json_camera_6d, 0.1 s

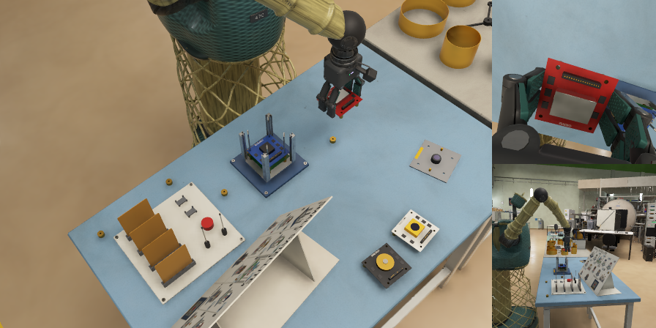R 245 -168 1310, 9 56 82, -76 58 -31, 83. Base. Camera 2056, -8 -57 -82
{"arm": {"position": [0.245, -0.168, 1.310], "rotation": [0.649, 0.592, -0.479, -0.755, 0.577, -0.311], "gripper": 0.083}, "base": [0.000, 0.000, 0.000]}

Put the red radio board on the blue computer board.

{"arm": {"position": [0.183, -0.155, 1.287], "rotation": [0.643, 0.601, -0.474, -0.761, 0.568, -0.313], "gripper": 0.073}, "base": [0.000, 0.000, 0.000]}
